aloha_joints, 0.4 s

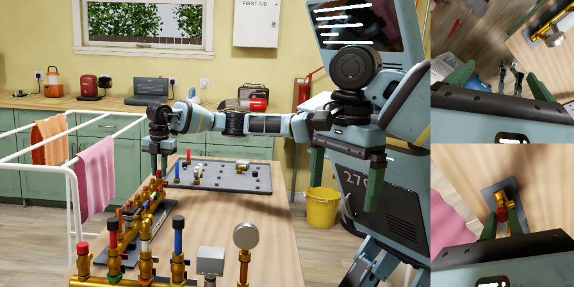R joints 96 67 -54 77 -102 102 144, 518 -547 126, 1 0 -100, -66 75 0, 24. L joints 133 39 -72 96 -75 116 -118, 487 210 323, 0 0 -100, 0 -100 0, 110. Torso joints 384. Base. Camera 985 629 556, -49 -84 -25, -87 50 4
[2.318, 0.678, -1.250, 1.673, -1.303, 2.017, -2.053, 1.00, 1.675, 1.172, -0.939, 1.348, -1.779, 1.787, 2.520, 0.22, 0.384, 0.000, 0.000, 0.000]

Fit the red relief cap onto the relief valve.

[2.317, 0.678, -1.250, 1.673, -1.304, 2.017, -2.053, 1.00, 1.674, 1.172, -0.938, 1.346, -1.779, 1.786, 2.519, 0.32, 0.385, 0.000, 0.000, 0.000]
